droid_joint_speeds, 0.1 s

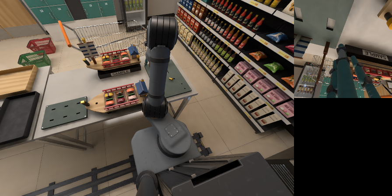R joints -17 39 18 116 24 25 66, 643 -72 153, 48 0 -88, -76 50 -42, 42. Torso joints 723. Base. Camera 5 149 726, 50 -16 -85, -30 -95 0

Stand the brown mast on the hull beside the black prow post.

[-0.61, 1.08, 0.71, -0.58, 2.30, 0.03, -2.63, 0.67, 0.002, 0.000, 0.000, 0.00]
